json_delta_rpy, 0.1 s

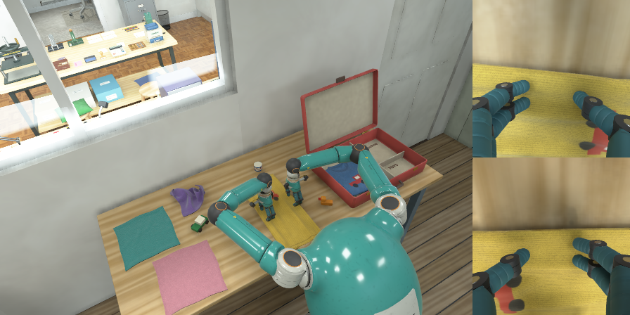R 505 -84 41, 1 -1 -100, -100 0 -1, 52, tips 0 -35 145, 12 34 147, -12 34 146. L 501 79 37, 1 0 -100, 100 1 1, 52, tips 0 36 145, 12 -34 146, -12 -34 146. Base. Camera -380 577 1334, 68 -29 -67, -46 -88 -9

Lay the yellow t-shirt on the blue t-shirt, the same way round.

{"right": {"position": {"x": 0.0, "y": 0.0, "z": -2.6}}, "left": {"position": {"x": 0.0, "y": -0.2, "z": -2.5}, "grip": 0.42}}
